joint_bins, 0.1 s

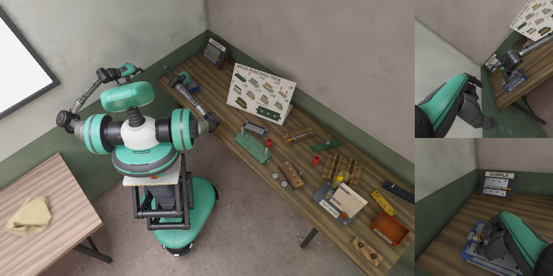R joints 49 21 -41 97 1 -79 102, 660 -98 62, 45 39 -81, 66 -75 0, 18, tips 15 24 125, 15 70 125, 6 43 74, -10 40 66, -22 39 59. L joints 69 57 -35 131 69 -69 12, 489 102 275, 36 -12 -93, -60 73 -33, 54, tips 15 1 124, 15 -93 125, 6 -44 74, -10 -40 66, -22 -39 59. Torso joints 179. Base. Camera -674 -442 1402, 54 10 -84, 1 -99 -11

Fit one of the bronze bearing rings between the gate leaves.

135 124 125 121 130 118 120 46 128 128 128 128 128 128 128 128 128 128 128 128 128 128 128 128 128 128 128 128 128 128 144 128 128 128 128 128 128 128 128 128 128 128 128 128 128 128 128 128 128 128
